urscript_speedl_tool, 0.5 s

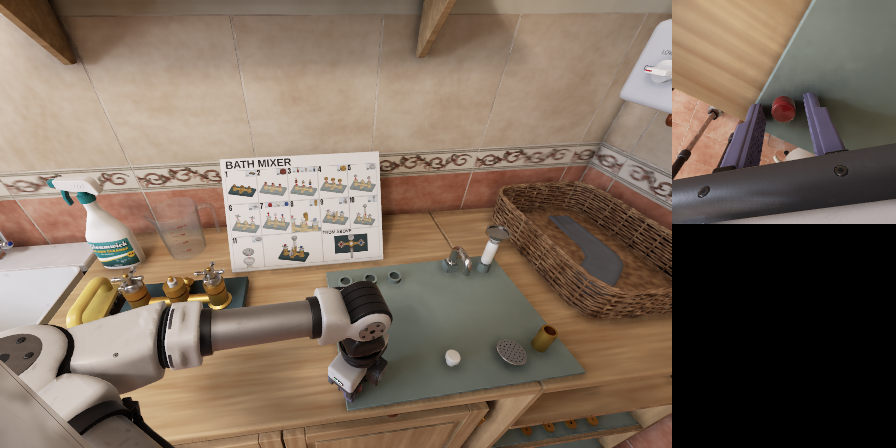R 39 571 256, 0 100 0, 62 0 78, 37. Base. Head 28 37. Camera 1473, 0 61 80, 100 0 0

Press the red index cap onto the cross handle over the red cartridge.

speedl(in_tool([0.001, 0.000, 0.001, 0.00, 0.00, 0.00]), a=5)
rq_move(255)
set_base([0.000, 0.000, 0.000])
set_head([0.00, 0.00])
